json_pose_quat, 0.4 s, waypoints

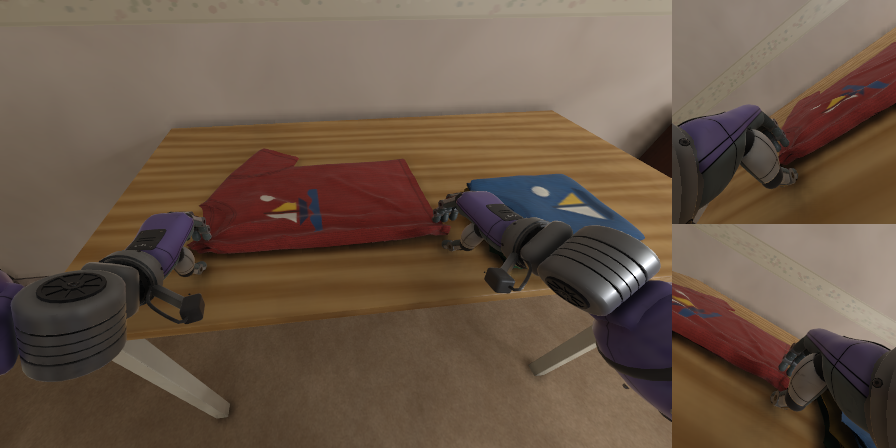R 513 -239 30, 45 14 -88, 89 4 46, 34, tips 15 23 124, 21 71 125, 4 71 125, -12 72 122. L 512 190 30, 46 0 -89, -89 -1 -46, 36, tips 15 -21 124, 21 -72 125, 4 -72 125, -12 -73 122. Base. Head -6 45. Camera 207 -8 374, 70 -7 -71, -11 -99 0
{"right": {"position": [0.513, -0.239, 0.030], "rotation": [0.120, 0.659, 0.712, 0.210], "gripper": 0.034, "thumb": [0.015, 0.023, 0.124], "index": [0.021, 0.071, 0.125], "middle": [0.004, 0.071, 0.125], "ring": [-0.012, 0.072, 0.122]}, "left": {"position": [0.512, 0.190, 0.030], "rotation": [0.166, -0.690, 0.685, -0.166], "gripper": 0.036, "thumb": [0.015, -0.021, 0.124], "index": [0.021, -0.072, 0.125], "middle": [0.004, -0.072, 0.125], "ring": [-0.012, -0.073, 0.122]}, "base": [0.000, 0.000, 0.000], "head": [-0.106, 0.785]}

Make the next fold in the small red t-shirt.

{"right": {"position": [0.509, -0.239, 0.052], "rotation": [0.085, 0.675, 0.713, 0.167], "gripper": 0.045, "thumb": [0.015, 0.017, 0.124], "index": [0.021, 0.077, 0.125], "middle": [0.004, 0.077, 0.125], "ring": [-0.012, 0.077, 0.122]}, "left": {"position": [0.507, 0.189, 0.052], "rotation": [0.128, -0.698, 0.693, -0.126], "gripper": 0.047, "thumb": [0.015, -0.016, 0.124], "index": [0.021, -0.078, 0.125], "middle": [0.004, -0.078, 0.125], "ring": [-0.012, -0.078, 0.122]}}
